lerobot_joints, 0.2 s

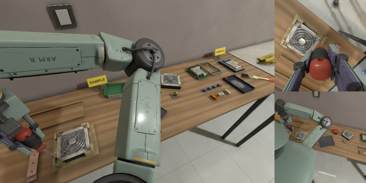R joints 32 107 -57 126 -56 104 -116, 477 189 209, 0 0 -100, -63 78 0, 31. Torso joints 605. Base. Head -20 44. Camera 233 -28 539, 68 -25 -69, -34 -94 0
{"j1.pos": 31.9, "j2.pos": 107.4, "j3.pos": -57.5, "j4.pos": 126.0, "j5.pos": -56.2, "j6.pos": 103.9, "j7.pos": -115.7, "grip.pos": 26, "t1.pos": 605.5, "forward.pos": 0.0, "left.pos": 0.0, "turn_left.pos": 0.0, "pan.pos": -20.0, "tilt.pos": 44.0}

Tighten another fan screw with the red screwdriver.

{"j1.pos": 32.2, "j2.pos": 107.7, "j3.pos": -58.0, "j4.pos": 126.6, "j5.pos": -56.3, "j6.pos": 103.1, "j7.pos": -113.3, "grip.pos": 18, "t1.pos": 605.5, "forward.pos": -0.2, "left.pos": 0.1, "turn_left.pos": 0.0, "pan.pos": -20.0, "tilt.pos": 44.0}
